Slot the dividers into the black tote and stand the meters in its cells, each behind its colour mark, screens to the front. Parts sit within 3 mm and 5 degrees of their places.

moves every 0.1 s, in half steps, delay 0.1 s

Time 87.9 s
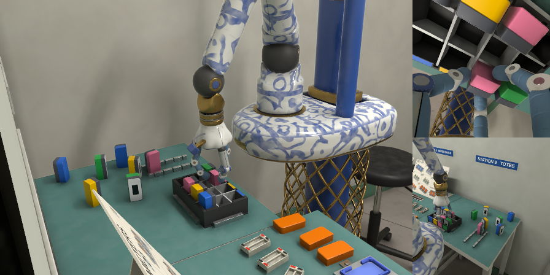C522 R501619479504600505454497589033t500477645i522512646m478512646e536487497

hold
R500482500t500498501i501501500m498501500
R497464501500498500500t500497501i501501500m498501500
R487456506500496500500t500496501m498501500
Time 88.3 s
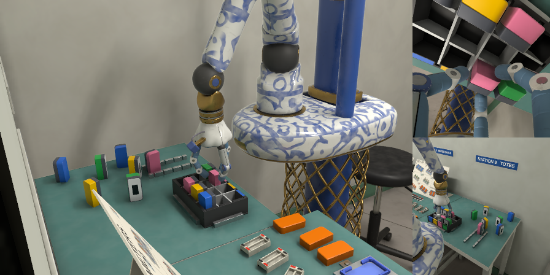C522 R501617479504600505454497589039t500474645i525514646m476514646e537487498

R471460512500492500500t500497501
R444476522498484499500
R419492535498478499500t500497500i502502500m498502500
R403500540498474499500
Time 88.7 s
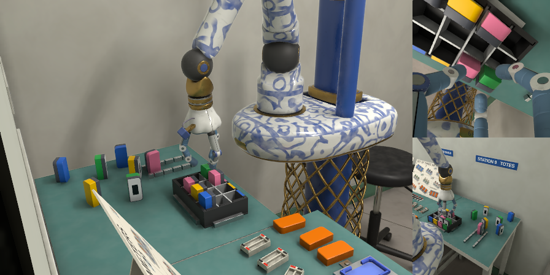C522 R492610483503600505446498584043t500470646i525515646m474514646e536483503

R396500542497472501500t500498500
R393500543497472501500
R395500545497472501500
R393500543497472503500
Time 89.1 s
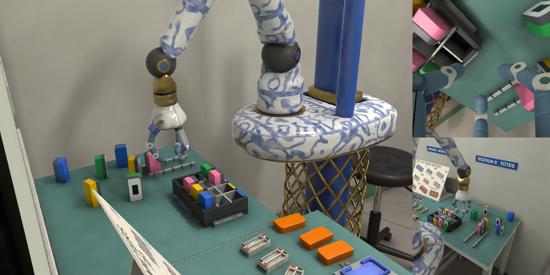C522 R469610492503600504430499571047t500468646i527516646m473516646e523487505

R395500544497470503500
R395500544497470501500
R395500544497472501500
R395500544497472503500
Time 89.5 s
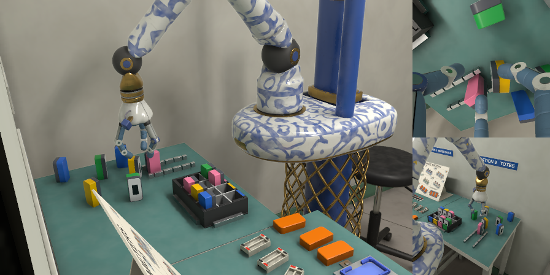C522 R446610502502600502416500554048t500468646i527516646m472516646e508493509

R396500542497472503500
R398504540497472503500
R408510537497474503500
R432518528499482504500
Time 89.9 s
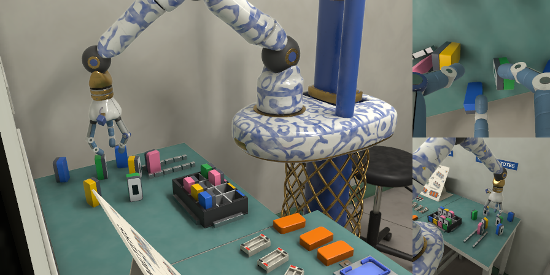C522 R424611511501600501406501535048t500468646i527516646m472516646e494502515

R458522518499490502500
R480514508499494502500
hold
hold
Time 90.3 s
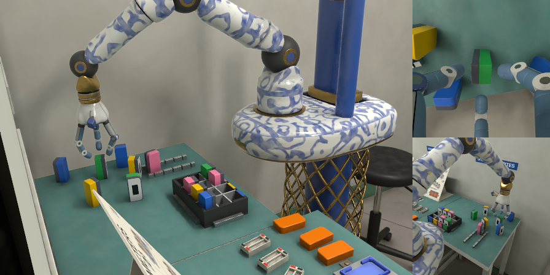C522 R416614514500600500404500528048t500468646i527516646m472516646e486510518

hold
hold
hold
R500512500500502500500
R500524500t500502500i499499500m502499500
